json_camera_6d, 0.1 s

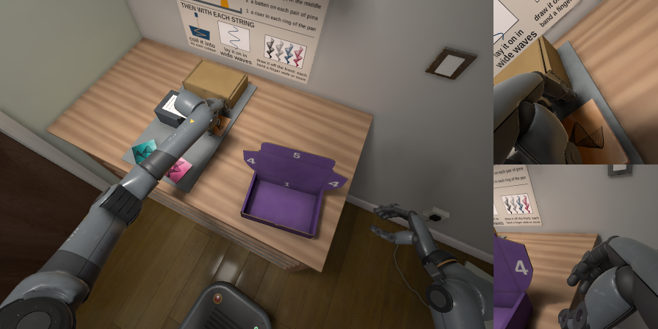R 351 149 618, -58 -3 81, 46 -84 30, 30, tips 17 24 123, 26 70 124, 6 70 124, -15 70 121. L -113 -172 922, 2 46 89, -43 81 -41, 96, tips 17 17 119, 29 -107 123, 6 -111 122, -18 -111 119. Base. Camera 1636, -3 -45 -89
{"right": {"position": [0.351, 0.149, 0.618], "rotation": [-0.675, -0.545, -0.497, 0.457, -0.838, 0.298], "gripper": 0.030, "thumb": [0.017, 0.024, 0.123], "index": [0.026, 0.070, 0.124], "middle": [0.006, 0.070, 0.124], "ring": [-0.015, 0.070, 0.121]}, "left": {"position": [-0.113, -0.172, 0.922], "rotation": [0.904, 0.372, -0.211, -0.428, 0.807, -0.407], "gripper": 0.096, "thumb": [0.017, 0.017, 0.119], "index": [0.029, -0.107, 0.123], "middle": [0.006, -0.111, 0.122], "ring": [-0.018, -0.111, 0.119]}, "base": [0.000, 0.000, 0.000]}

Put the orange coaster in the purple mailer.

{"right": {"position": [0.351, 0.149, 0.617], "rotation": [-0.675, -0.544, -0.498, 0.457, -0.838, 0.298], "gripper": 0.030, "thumb": [0.017, 0.023, 0.123], "index": [0.026, 0.070, 0.124], "middle": [0.006, 0.071, 0.124], "ring": [-0.015, 0.070, 0.121]}, "left": {"position": [-0.112, -0.166, 0.933], "rotation": [0.904, 0.373, -0.210, -0.427, 0.808, -0.405], "gripper": 0.096, "thumb": [0.017, 0.017, 0.119], "index": [0.029, -0.110, 0.121], "middle": [0.006, -0.111, 0.122], "ring": [-0.018, -0.111, 0.119]}, "base": [0.000, 0.000, 0.000]}
